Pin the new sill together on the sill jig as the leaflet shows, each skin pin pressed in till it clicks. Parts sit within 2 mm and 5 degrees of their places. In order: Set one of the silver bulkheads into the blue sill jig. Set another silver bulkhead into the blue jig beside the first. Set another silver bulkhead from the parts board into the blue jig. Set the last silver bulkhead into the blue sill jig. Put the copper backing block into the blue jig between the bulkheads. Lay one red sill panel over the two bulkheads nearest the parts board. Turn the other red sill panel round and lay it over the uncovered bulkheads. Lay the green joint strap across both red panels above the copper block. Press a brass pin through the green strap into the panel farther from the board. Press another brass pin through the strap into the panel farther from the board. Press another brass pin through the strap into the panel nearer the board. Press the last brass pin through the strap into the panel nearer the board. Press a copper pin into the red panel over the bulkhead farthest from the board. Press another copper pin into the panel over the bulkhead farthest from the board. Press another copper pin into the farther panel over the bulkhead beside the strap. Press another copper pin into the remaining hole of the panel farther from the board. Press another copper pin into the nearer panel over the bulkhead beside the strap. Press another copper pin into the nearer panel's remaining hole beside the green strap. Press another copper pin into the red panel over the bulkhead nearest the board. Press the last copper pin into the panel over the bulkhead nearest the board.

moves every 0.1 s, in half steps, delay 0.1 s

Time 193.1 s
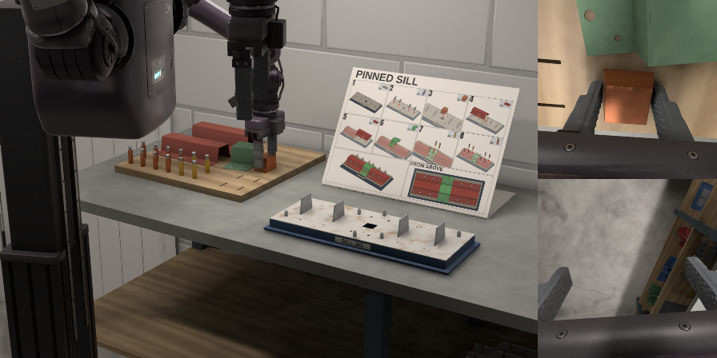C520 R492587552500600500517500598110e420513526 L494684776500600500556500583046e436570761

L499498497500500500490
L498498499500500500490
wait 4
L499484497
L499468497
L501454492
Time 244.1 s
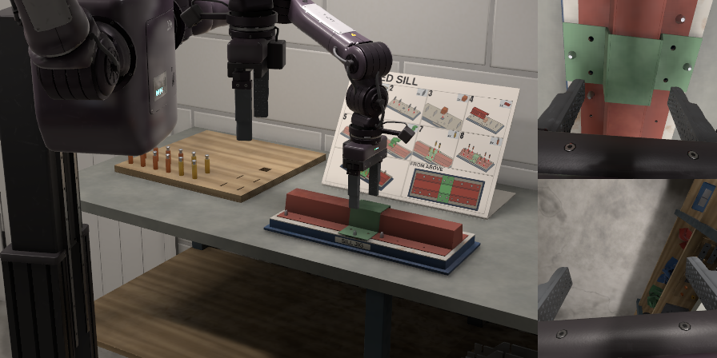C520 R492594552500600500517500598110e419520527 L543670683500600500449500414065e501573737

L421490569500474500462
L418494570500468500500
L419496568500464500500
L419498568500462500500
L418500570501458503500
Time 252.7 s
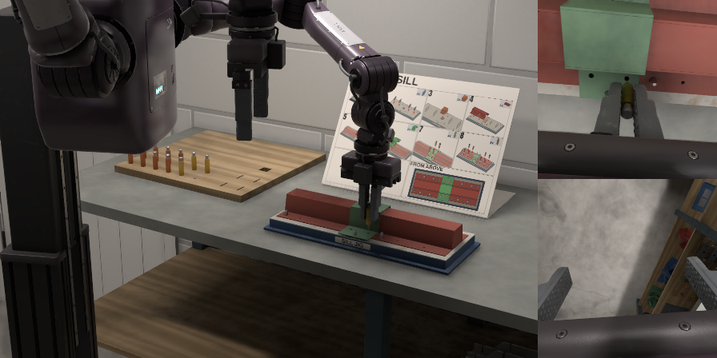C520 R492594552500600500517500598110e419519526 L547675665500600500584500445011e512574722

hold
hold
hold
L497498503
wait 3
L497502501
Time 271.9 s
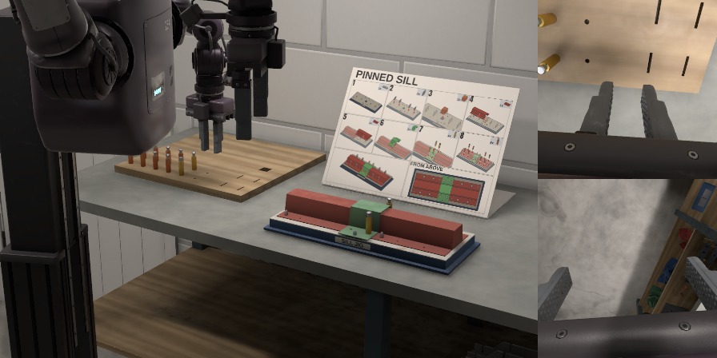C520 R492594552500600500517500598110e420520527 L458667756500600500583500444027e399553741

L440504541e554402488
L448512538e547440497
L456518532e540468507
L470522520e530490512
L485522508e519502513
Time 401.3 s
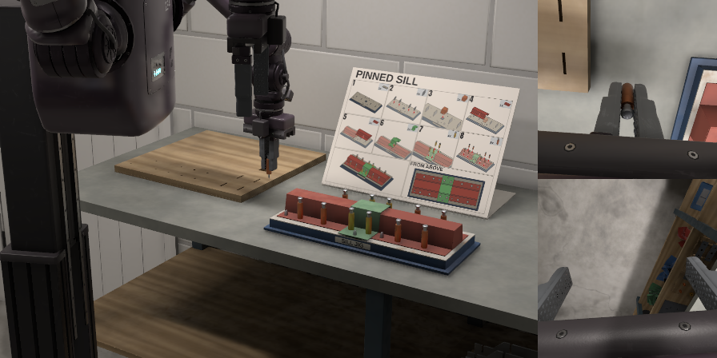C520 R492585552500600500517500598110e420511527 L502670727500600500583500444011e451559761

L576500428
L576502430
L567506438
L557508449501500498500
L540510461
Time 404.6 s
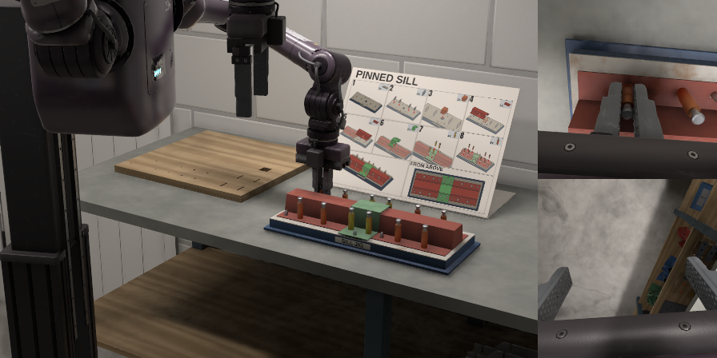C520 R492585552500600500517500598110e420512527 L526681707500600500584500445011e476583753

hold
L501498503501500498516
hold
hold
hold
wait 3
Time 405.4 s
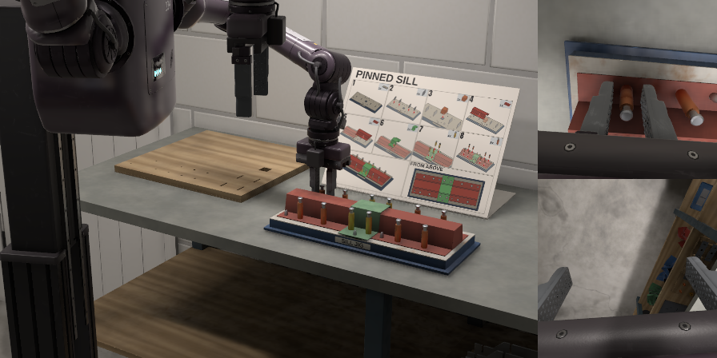C520 R492585552500600500517500598110e420512527 L527681707501600500584500445027e476583754

L496498499
R496500499
hold
hold
L498480499
L498456499500500500533
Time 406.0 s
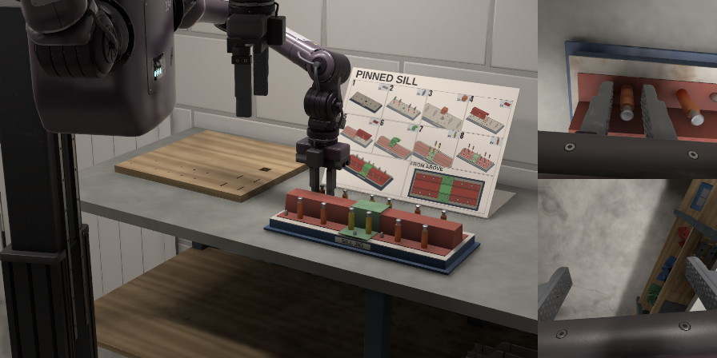C520 R492586552500600500517500598110e420512527 L526680707501600500584500445027e476583754

L496432501
L489418503
L476420515
L461430529
L444452543
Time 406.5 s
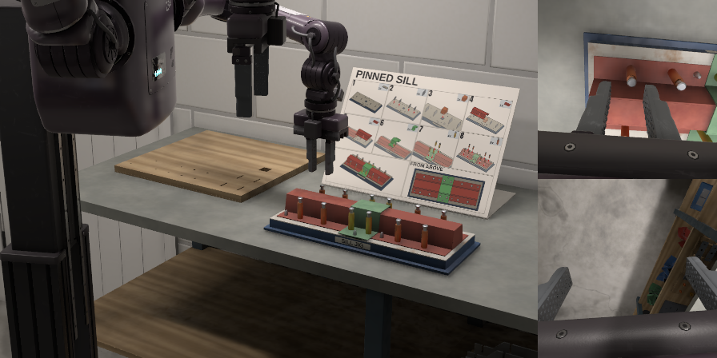C520 R492586552500600500517500598110e420512527 L523661709501600500584499445045e468573758

L429474555
L422490559
L422502559499500502500
L431506551
L441506544e439458495
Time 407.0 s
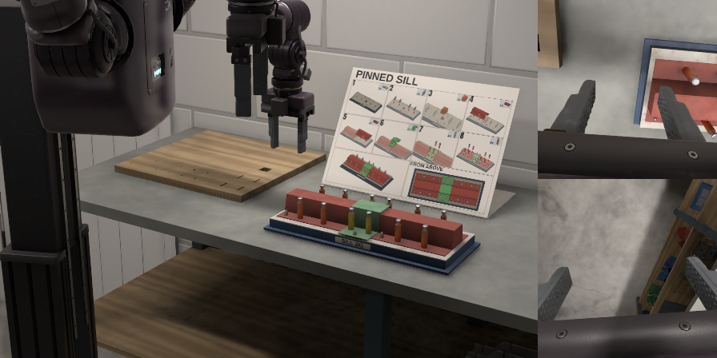C520 R492585552500600500517500598110e420512527 L503657724500600500584500446060e446555761

L457504534
L469504524
L482502511
hold
L498498499
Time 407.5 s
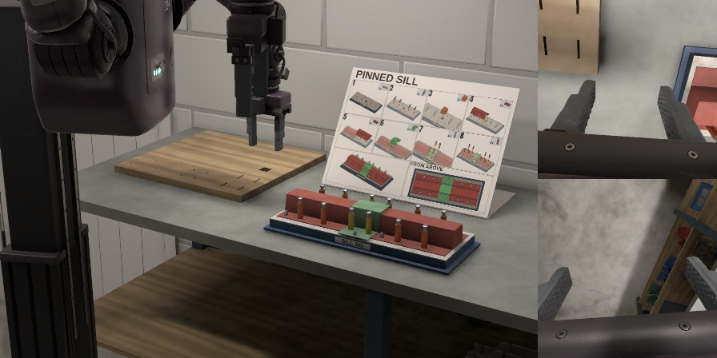C520 R492586552500600500517500598110e420511527 L495658731500600500584500445060e438550759

hold
hold
hold
hold
hold
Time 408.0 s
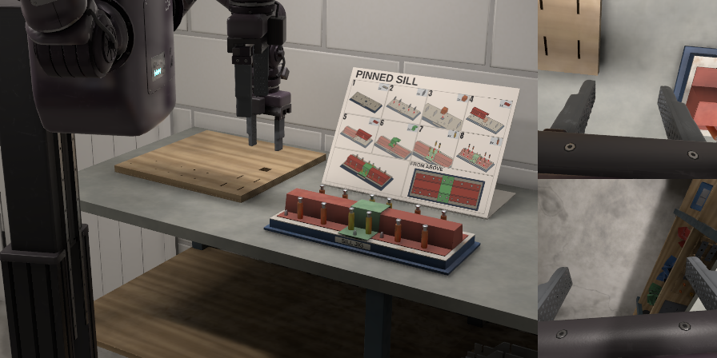C520 R492586552500600500517500598110e420511527 L495658731500600500584500445060e438550759

hold
hold
hold
hold
hold
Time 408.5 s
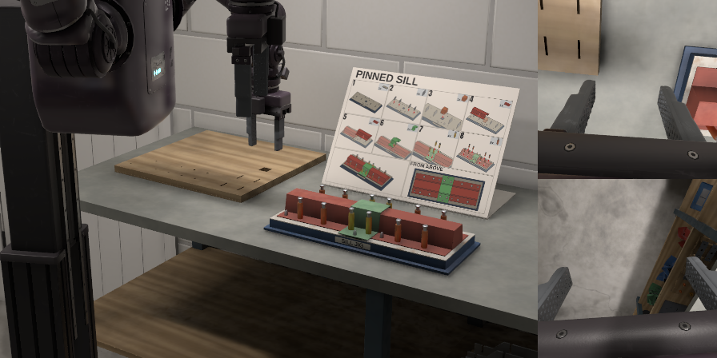C520 R492586552500600500517500598110e420511527 L495658731500600500584500446060e438550759

done
